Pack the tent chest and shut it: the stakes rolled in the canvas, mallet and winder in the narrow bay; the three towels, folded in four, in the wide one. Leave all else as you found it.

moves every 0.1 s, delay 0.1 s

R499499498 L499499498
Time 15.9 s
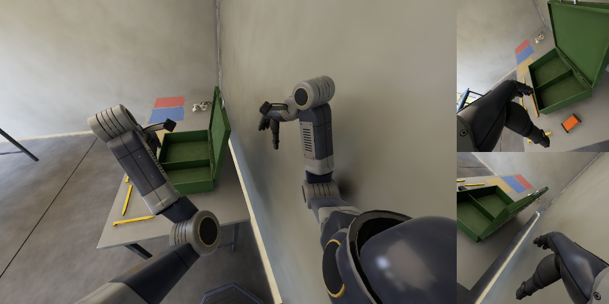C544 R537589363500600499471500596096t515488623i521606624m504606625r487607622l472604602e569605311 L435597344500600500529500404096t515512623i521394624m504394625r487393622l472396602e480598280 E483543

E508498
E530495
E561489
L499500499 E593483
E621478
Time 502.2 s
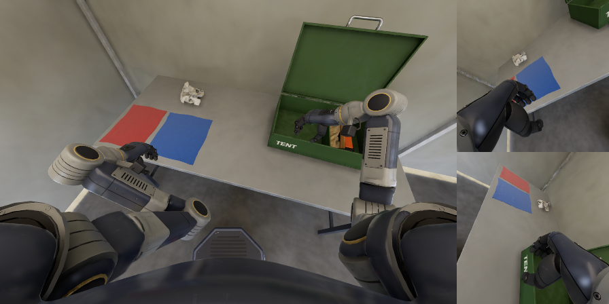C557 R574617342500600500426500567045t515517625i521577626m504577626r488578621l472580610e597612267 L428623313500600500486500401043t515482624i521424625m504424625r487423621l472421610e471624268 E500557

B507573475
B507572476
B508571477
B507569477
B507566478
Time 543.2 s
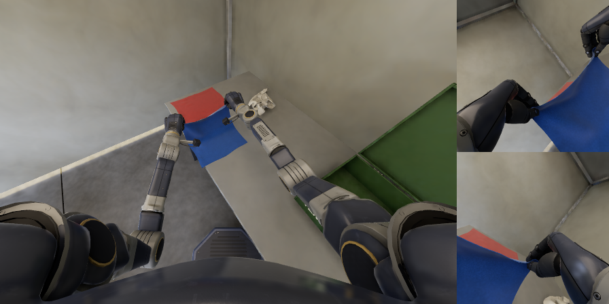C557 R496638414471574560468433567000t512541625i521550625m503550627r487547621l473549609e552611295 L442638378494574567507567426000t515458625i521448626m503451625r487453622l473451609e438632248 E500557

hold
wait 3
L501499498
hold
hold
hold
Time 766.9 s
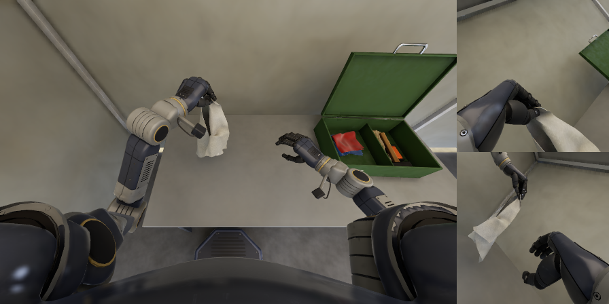C557 R551624331455571554455429554043t515518624i521576625m504576625r488576622l472578609e614592219 L484583354534573560464568437000t516459625i525450626m504451626r488453622l472451609e421622271 E500557

L500499496500509500500
L500499496499510500500
L499499497499510500500
L499499497500510500500
L499499496500511501500
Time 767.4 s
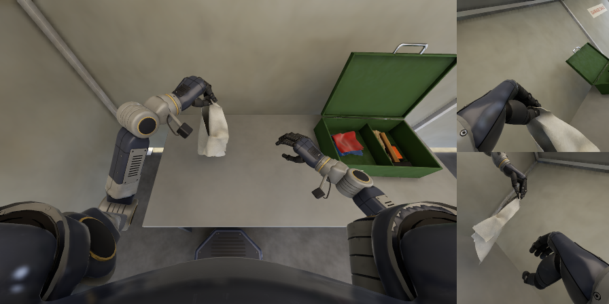C557 R551624331455571554455429554043t515518624i521576625m504576625r488576622l472578609e614592219 L485583352544573552453568444000t516459625i525450626m504451626r488453622l472451609e415620271 E500557

L500500496499511501500
L500500496499511500500
L500499496499511500500
L499499497500511501500
L499499497500510501500
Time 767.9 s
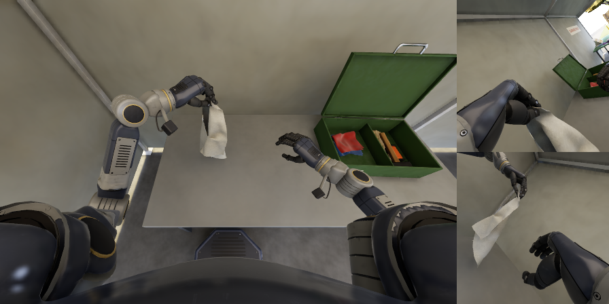C557 R551624331455571554455429554043t515518624i521576625m504576625r488576622l472578609e614592219 L485583350552575542442567453000t516459625i525450626m504451626r488453622l472451609e411617273 E500557

L500499497499509500500
L500500496499509501500
L500500496500509501500
L500499497500509500500e495492506
L500499498499508500500
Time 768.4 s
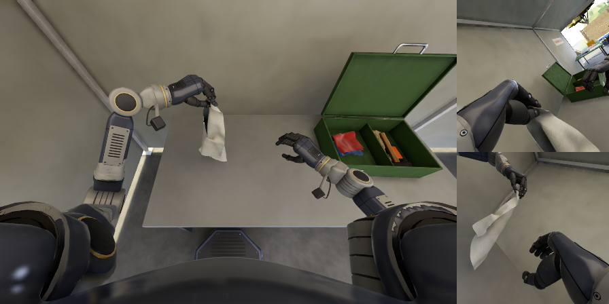C557 R551624331455571554455429554043t515518624i521576625m504576625r488576622l472578609e614592219 L486583349558576531433565464000t515459625i525450626m504451626r488453622l472451609e408613276 E500557

L500499497500507501500
L500499497500506500500
L500499498500505500500
L500500498500504500500
hold
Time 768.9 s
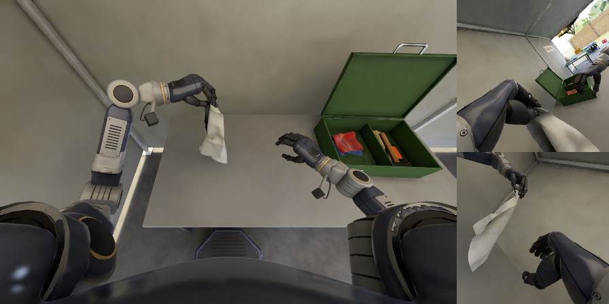C557 R551624331455571554455429554043t515518624i521576625m504576625r488576622l472578609e614592219 L486583348560576525429565471000t515459625i525450626m504451626r488453622l472451609e408611278 E500557

hold
hold
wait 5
R498497500501499500500
R495491503502498501500
R492485506504496503500
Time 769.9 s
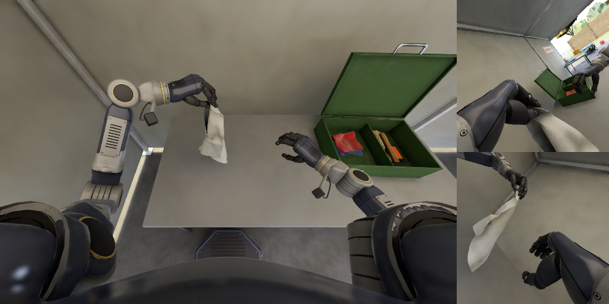C557 R550622331454570555454428552043t515518624i521576625m504576625r488576622l472578609e614593220 L486583348560576524429565472000t515459625i525450626m504451626r488453622l472451609e408611279 E500557

R490480507505494504500e498511511 L500500499
R488476508506493504500e497513514
R486471509507492505500e496515517
R485468509508491506500e494517520
R484467510507491506500e491520524
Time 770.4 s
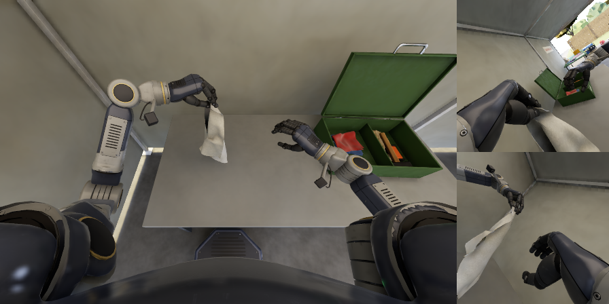C557 R543608336440558555455419537043t515518624i521576625m504576625r488576622l472578609e612599228 L486583348560576524429565472000t515459625i525450626m504451626r488453622l472451609e408611279 E500557

R483468511506491507500e487523527
R483471513504492509500e483526530
R484475516501493510500e478528531
R484479516498494511500e472528531
R485484515495495512500e467528527
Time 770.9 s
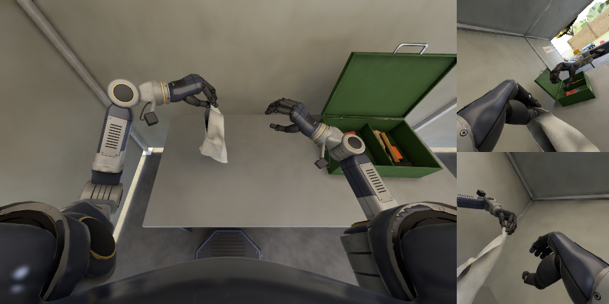C557 R534593344424545547464411528043t515518624i521576625m504576625r488576622l472578609e602613244 L486583348560576524429565472000t515459625i525450626m504451626r488453622l472451609e408611279 E500557

R486491514492496513500e463527524
R486499513489496514500e460525520
R487507511486496514500e458523515
R487516508483496514500e457520509
R487525505479496514500e458517503
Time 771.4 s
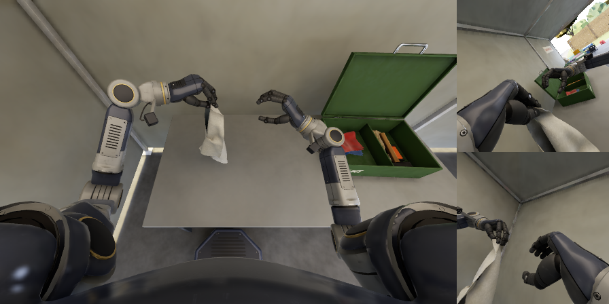C557 R526594351410533530484413547043t515518624i521576625m504576625r488576622l472578609e581626253 L486583348560576524429565472000t515459625i525450626m504451626r488453622l472451609e408611278 E500557

R487532502477495514500e460514498 L500499498
R488537498475496513500e462512493
R490541496473497513500e466509489
R492542493472498513500e471506486
R493543490473498512500e475504485
